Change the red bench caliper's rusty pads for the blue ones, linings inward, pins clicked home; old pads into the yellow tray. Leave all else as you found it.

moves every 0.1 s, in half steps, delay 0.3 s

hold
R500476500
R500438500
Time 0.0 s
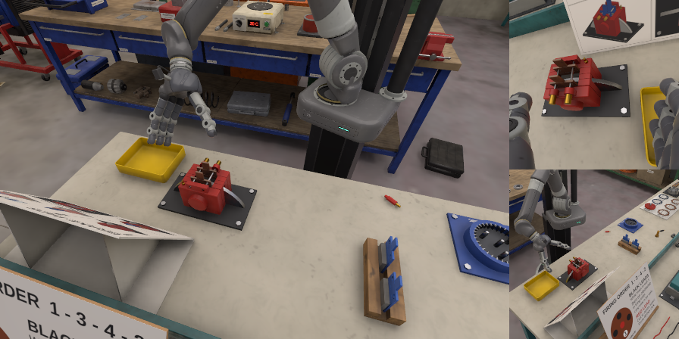C547 R453618389505565425410536525152t500408676i530590678m500590678r470590678e526511443

R502438501
R502472501
R498496499
hold
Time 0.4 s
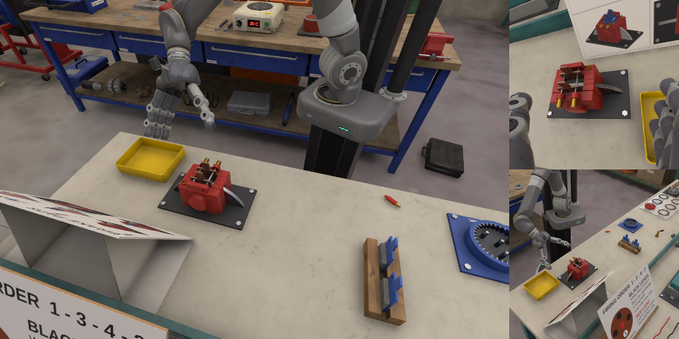C547 R453609389505565425410536525152t500408676i530590678m500590678r470590678e530509444

hold
B496500506
B485500520
R503498500 B472499537
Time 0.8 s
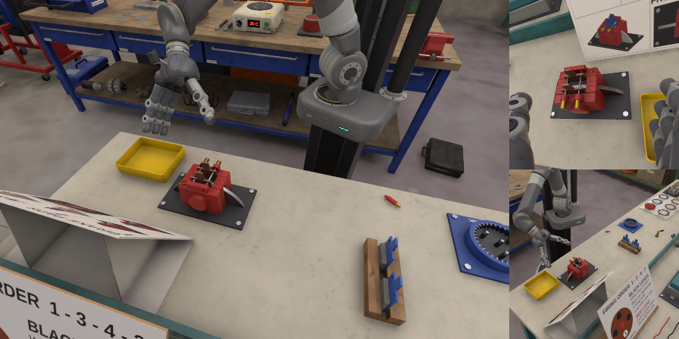C547 R453608389505565425410536525152t500408676i530590678m500590678r470590678e532508444

B462498551
R503498500 B457498558
B456498558
B461498552
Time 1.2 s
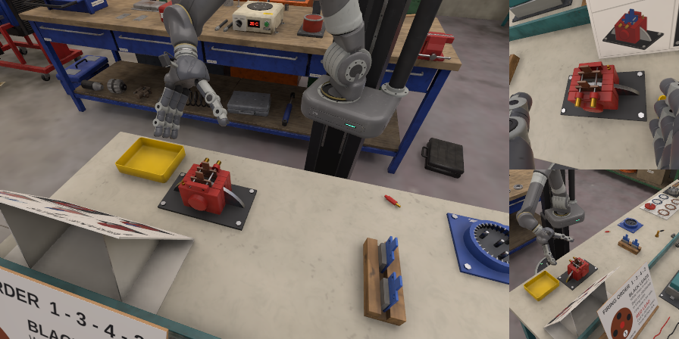C547 R464608386512565425409537518152t500408676i530590678m500590678r470590678e537508446

B470499540
B483499521
hold
R496502499
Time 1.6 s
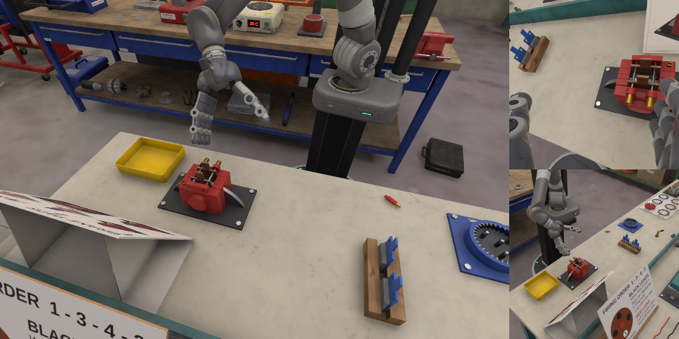C547 R489608383524565428407536502152t500408676i530590678m500590678r470590678e550508454

hold
hold
hold
hold
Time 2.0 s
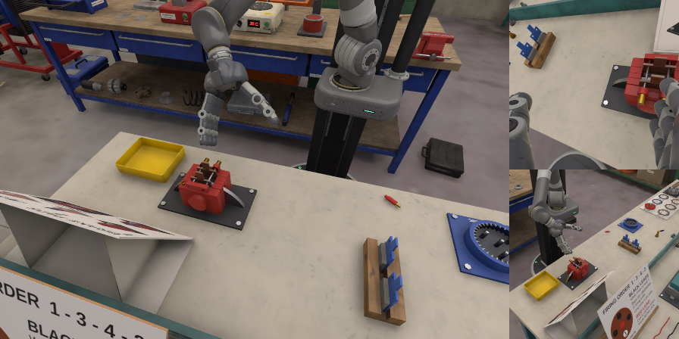C547 R491608383525565429407536500152t500408676i530590678m500590678r470590678e553508457

hold
Ri500506497r500506497
Ri500517492r500517492
Ri500524487r500524487
Ri500526483r500526483
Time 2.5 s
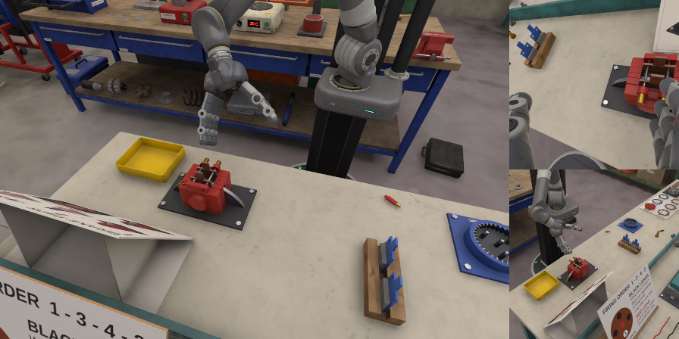C547 R491608383525565429407536500152t500408676i530590678m500590678r470590678e553508456

Ri500518486r500518486
Ri500511491r500511491
hold
hold
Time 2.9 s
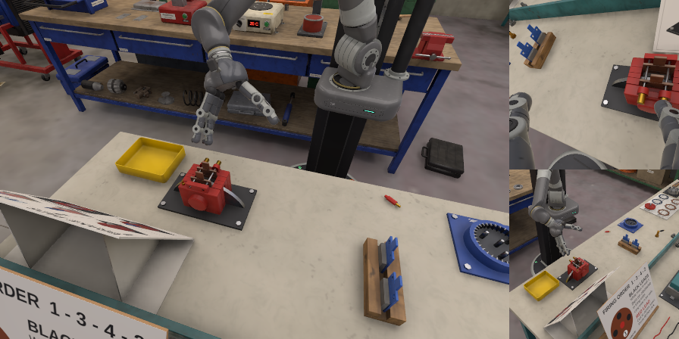C547 R491608383525565429407536500152t500407676i530614666m500590678r470614666e553508456

R478504504504506498500t500504500m500496500
R455510507507512497500t500512500m500488500
R447514509508514496500m500489500
R449514510506514495500t500510499m500490499
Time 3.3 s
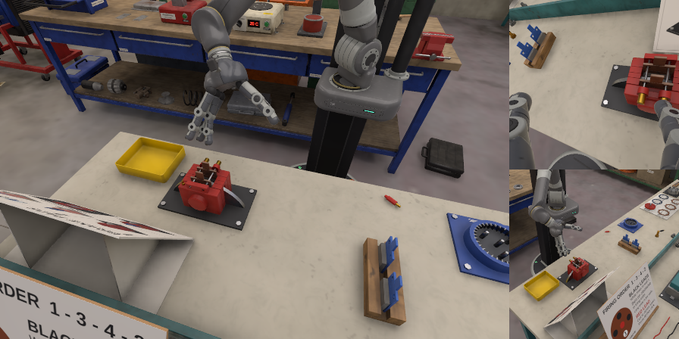C547 R491608383525565429407536500152t500407676i530625656m500590678r470625656e553508456

R451514509506514495500t500508499m500490499
R450516508508514496500t500507500m500489500
R455524507507514497500t500507500m500488500
R461534506505512496500t500507500m500488500
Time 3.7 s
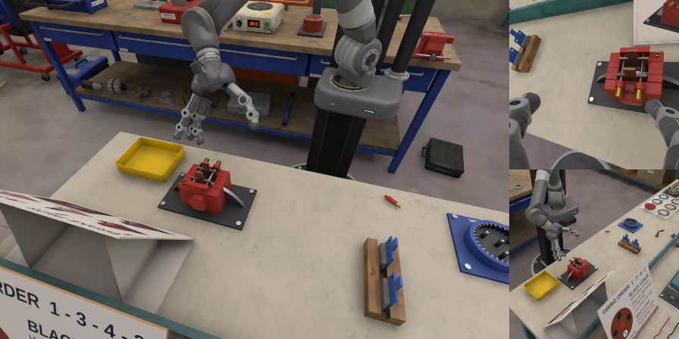C547 R481611385521569430409539511134t500420676i530625657m500577678r470625657e547511454

R465540507505510496500t500507500m500488500
R471540506504508498500t500508500m500488500
R483524503t500508499m500488500
R496508502500502500500t500509500m500488500
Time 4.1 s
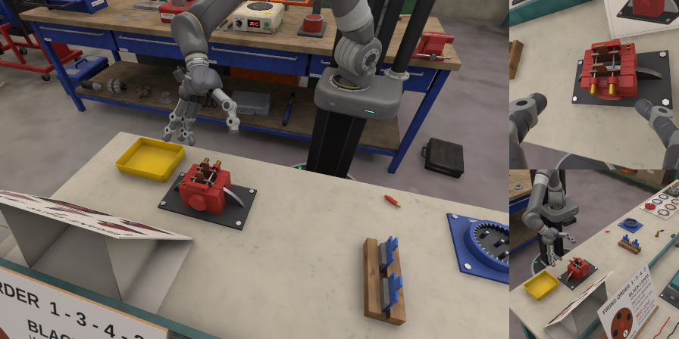C547 R470616386517571432412542522111t500428676i530625657m500562678r470625657e541515452

Rt500509500m500488500
Rt500510500m500488500
Rt500510500m500488500
Rt500510500m500488500
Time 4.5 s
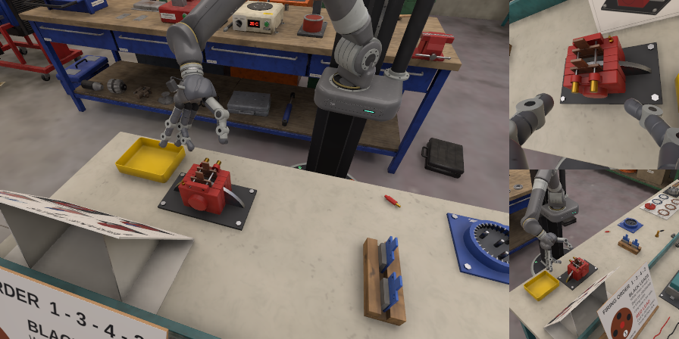C547 R466622387515572433413543526087t500437676i530625657m500548678r470625657e537518450

Rt500511500m500488500
Rt500512500m500488500
Rt500512500m500495500
Rt500512500m500495500
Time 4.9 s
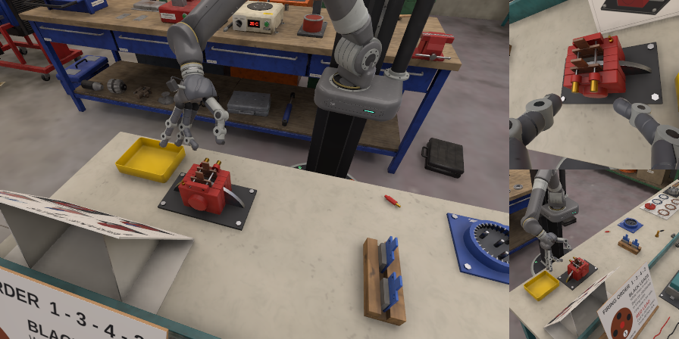C547 R466622387515572433413543526062t500448676i530625657m500533678r470625657e537518450

Rt500512500m500496500
Rt500513500
Rt500513500
Rt500504499i500499501m500494498r500499501
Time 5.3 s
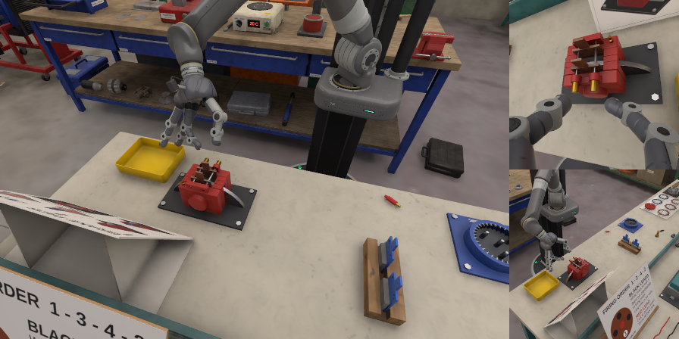C547 R466622387515572433413542526039t500461676i530625657m500523678r470625657e537518450

Rt500502500m500500499
R501508491t500504499m500496499
R502518480t500511497i500495504m500488496r500495504
R504524474t500501500i500500499m500502501r500500499
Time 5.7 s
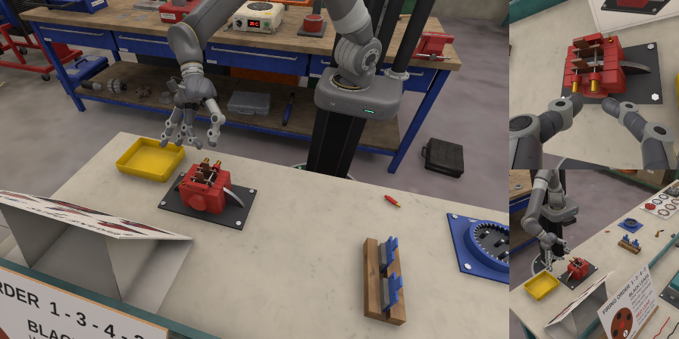C547 R466622387515572433413542526021t500474676i530625657m500519678r470625657e537518450

R506524475502502501500t500500501m500506502
R505524476i500503497r500503497
R505522476i500502499r500502499
R503514485
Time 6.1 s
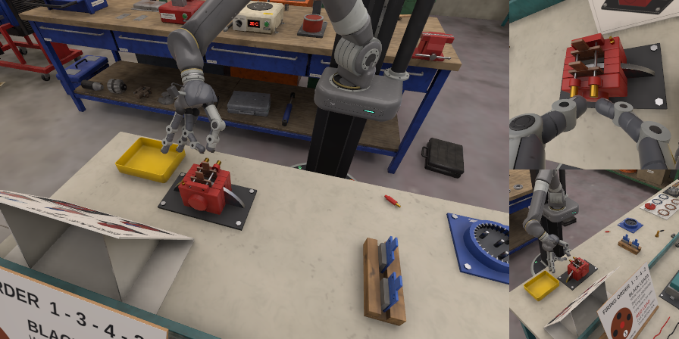C547 R467625383515572433413543526009t500480675i530621660m500512675r470621660e536520448

hold
R502500497
hold
Rt500503500m500499501
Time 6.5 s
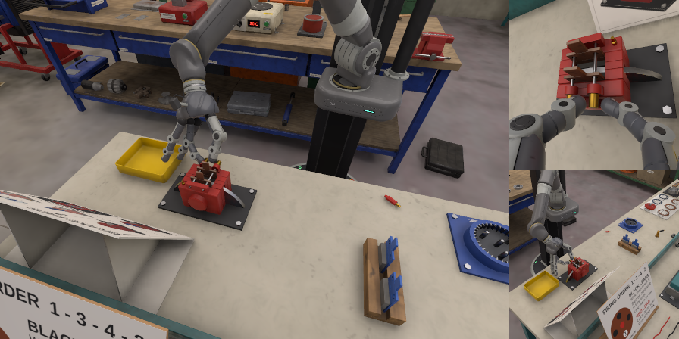C547 R468630379514573433413542527018t500477676i530625656m500519678r470625656e535521446

Rt500505500m500496500
R500500497t500505500
R500500497t500505500m500495500
Rt500501500m500495500
Rm500495500
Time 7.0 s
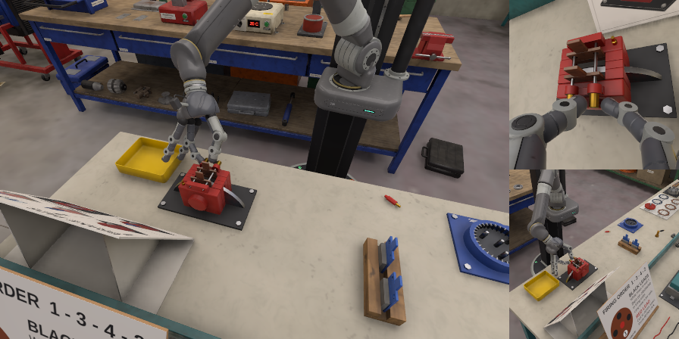C547 R468630379514573433413542527015t500480676i530625657m500518678r470625657e535521446

Rt500508497i500498501m500489496r500498501
Rt500519492i500495504m500475488r500495504
Rt500527486i500493506m500463478r500493506
R502498501t500527486i500492506m500462477r500492506
R502498504i500492506r500492506
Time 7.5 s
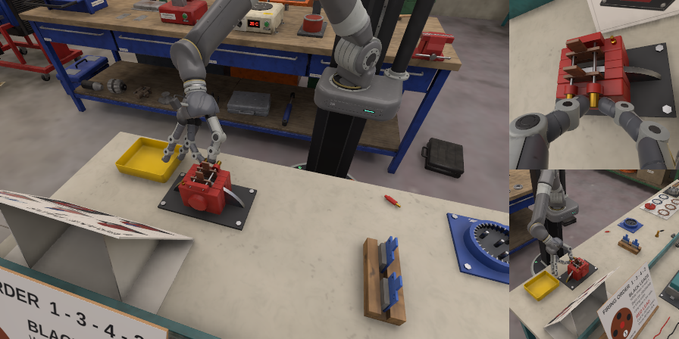C547 R468630379514573433413542527008t500483676i530623658m500514678r470623658e535521446

R503498510i500492506m500461477r500492506
R506498516i500492505r500492505
R509500529i500492505r500492505
R511498540i500492505r500492505
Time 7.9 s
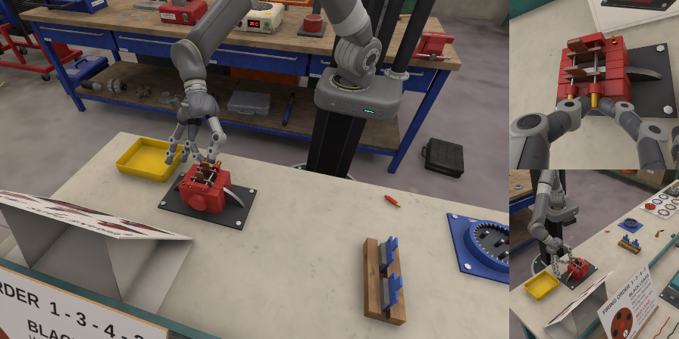C547 R468630379514573433413542527006t500485675i530614665m500514678r470614665e535521446

R512498548i500492505r500492505
R514500552i500492504r500492504
R515500555
R514500552i500495502r500495502
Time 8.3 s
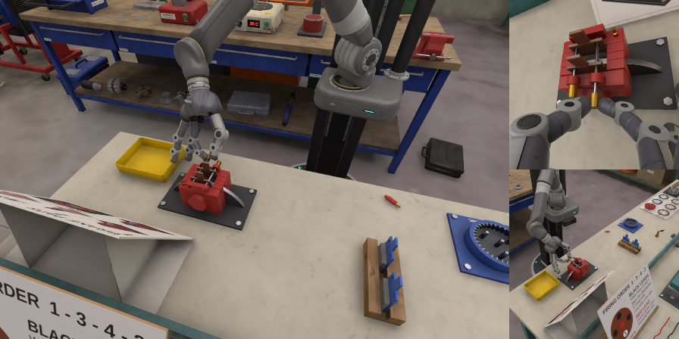C547 R470630383514573433413542527006t500485675i530604672m500514678r470604672e536520447

R513508544503498502500
R509512529504498505500t500525488i500497501m500463479r500497501
R505510511502500504500t500519491i500496502m500470484r500496502
Rt500514494i500494503m500478489r500494503
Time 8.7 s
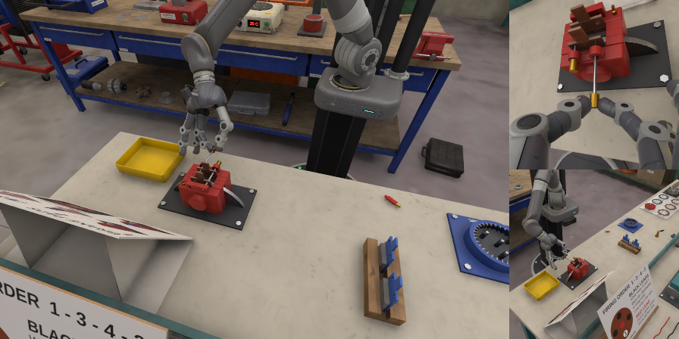C547 R472630393514573433413541527005t500485675i530597675m500514678r470597675e538517451

Rt500511496i500497501m500481492r500497501
Ri500499500r500499500
Ri500502499r500502499
hold
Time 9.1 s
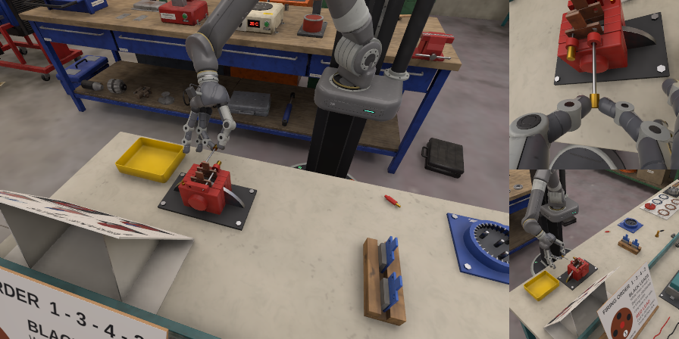C547 R473632396512574434412539528006t500485675i530592678m500515678r470592678e539516453

Rt500507497m500488495
Rt500501499i500499500m500498499r500499500
Rt500499500m500501500
Rt500498500m500502500
Rt500496500m500503500
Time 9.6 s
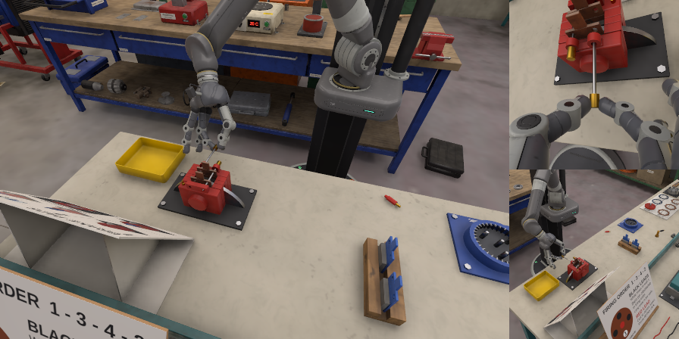C547 R473632396512574434412539528007t500484676i530593677m500515678r470593677e539516453

Rt500496500m500503500
Ri500504499r500504499
Rt500498500i500517492r500517492
R499494504t500498500i500518491r500518491
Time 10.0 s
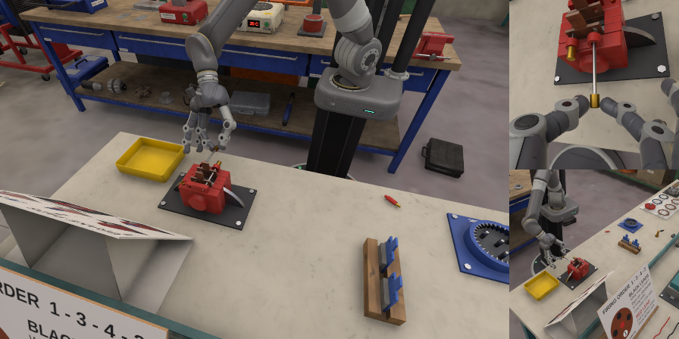C547 R473632396512574434412539528014t500481676i530591677m500518678r470591677e539516453

R498478520i500517490r500517490
R497466525499500504500i500516489r500516489
R501468513499500512500i500514490r500514490
R507478490500500520500i500510492r500510492
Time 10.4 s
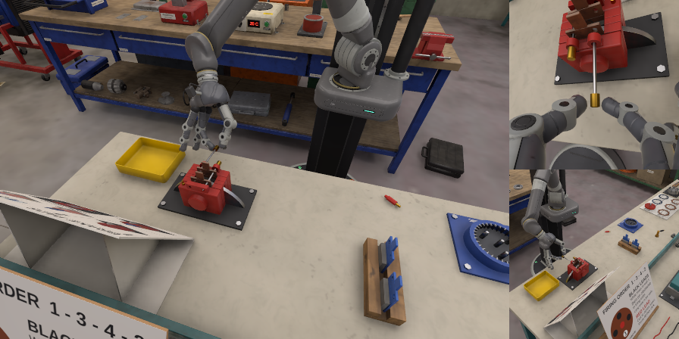C547 R473631397512574434412539527018t500478676i530607670m500520678r470607670e539516453

R515488469500500527500
R519494460501500533500i500502498r500502498
R519496457500502534500
R519496457499502536500
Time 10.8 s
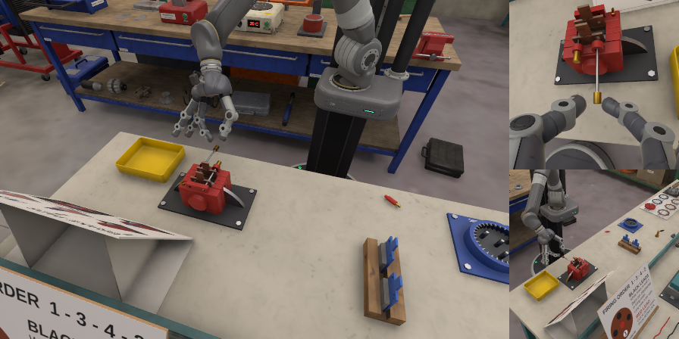C547 R473625397503575433408529527019t500478676i530623659m500520678r470623659e546512456

R517496456500502534500
R518498458501502530500
R512504462500502524500
R505510469500502520500
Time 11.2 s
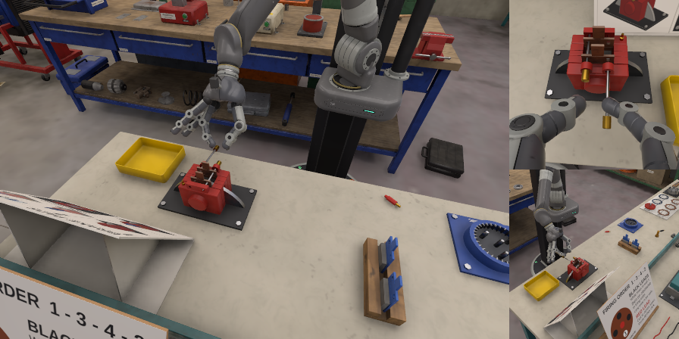C547 R477624388484572433404504528019t500478676i530624657m500520678r470624657e556507457

R499516474501500513500
R496520478
R492524480499500502500
R493522483
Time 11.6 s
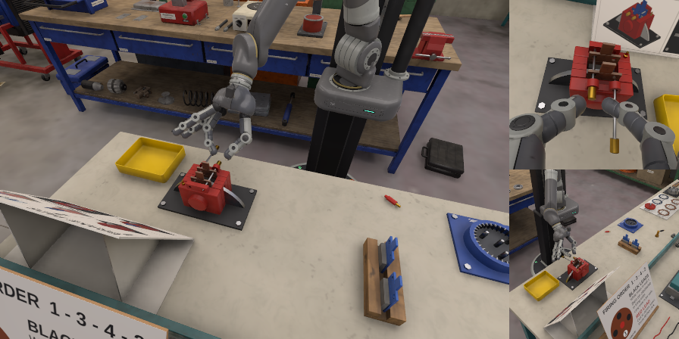C547 R479625380471569433405487529019t500478676i530624657m500520678r470624657e561506456

hold
hold
hold
Rt500502500m500496499
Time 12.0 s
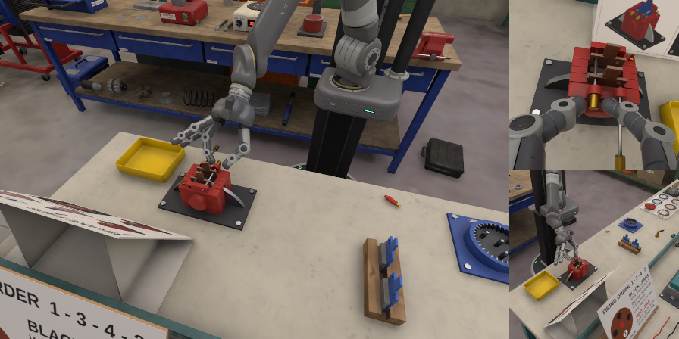C547 R478630376470568433405486528018t500478675i530624657m500520678r470624657e556508452

R500500500t500504500m500494499
Rt500504500m500494500
Rt500504500m500495500
Rt500504500m500501500
Rt500502499m500495498
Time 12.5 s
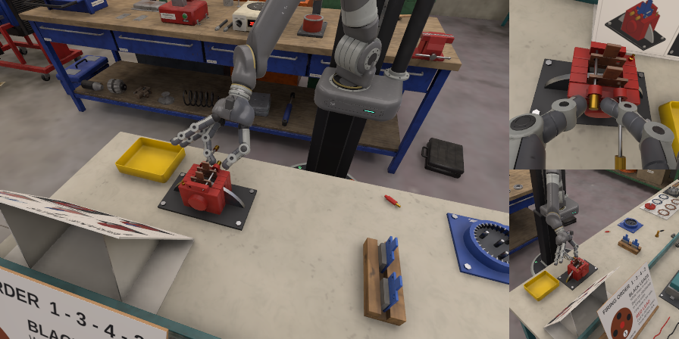C547 R478630376470568433405486528014t500479676i530624657m500517678r470624657e556508452

Rt500512495i500495504m500479491r500495504
Rt500520490i500493506m500465481r500493506
Rt500525488i500492506m500461477r500492506
R502500504i500492506r500492506
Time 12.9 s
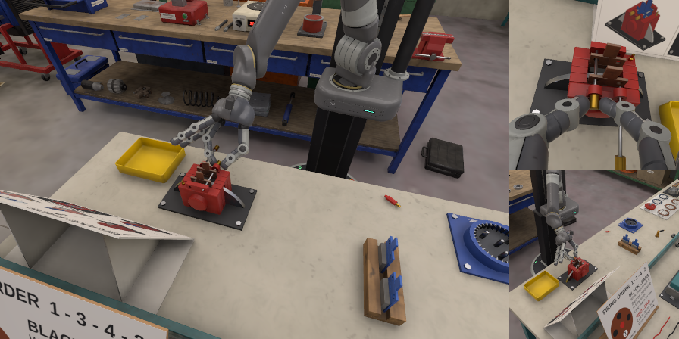C547 R478630376470568433405486528010t500482676i530624657m500516678r470624657e556508452

R503500507t500525488i500492506r500492506
R503500512i500492505r500492505
R506500519i500492505r500492505
R511500530i500492505r500492505
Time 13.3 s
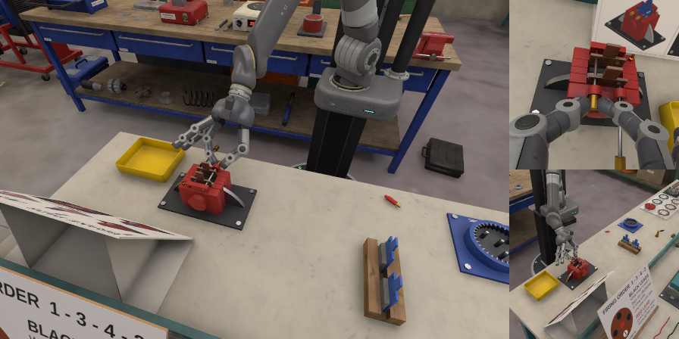C547 R478630376470568433405486529006t500484675i530616664m500513677r470616664e556508452

R514500539i500492505r500492505
R515502548i500492504r500492504
R517500552502500501500i500493503r500493504
R520502551503500510500i500494503r500494503
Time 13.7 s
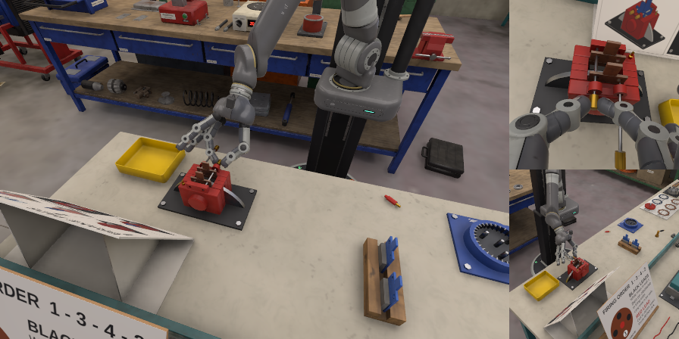C547 R478630378470568433405486528006t500484675i530606671m500513677r470606671e557508453

R520504547506500519500
R519508538508500520500
R515512523507500517500
R507512510506500512500
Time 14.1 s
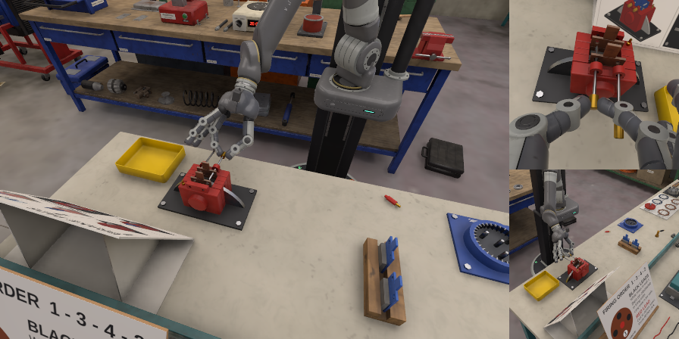C547 R481630386468567433406483528006t500484675i530597675m500513678r470597676e560506456

hold
hold
hold
hold
